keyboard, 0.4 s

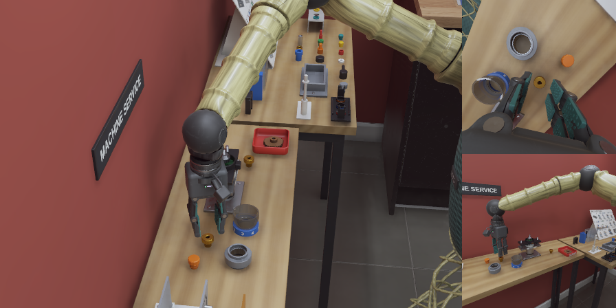R -58 934 1123, 0 100 1, -98 0 -20, 38. Camera 1002, 0 56 83, 100 1 0

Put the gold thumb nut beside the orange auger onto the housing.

> a2 f25 s1
